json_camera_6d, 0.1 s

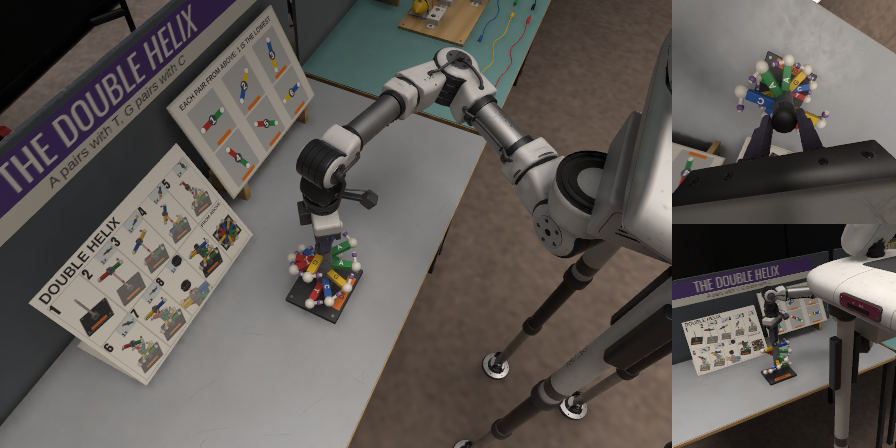R -24 28 979, 0 56 83, 19 82 -55, 33. Base. Camera 1803, 0 -56 -83
{"arm": {"position": [-0.024, 0.028, 0.979], "rotation": [0.982, -0.155, 0.107, 0.189, 0.815, -0.548], "gripper": 0.033}, "base": [0.000, 0.000, 0.000]}

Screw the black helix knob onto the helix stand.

{"arm": {"position": [-0.024, 0.029, 0.982], "rotation": [0.982, -0.155, 0.107, 0.189, 0.815, -0.548], "gripper": 0.000}, "base": [0.000, 0.000, 0.000]}
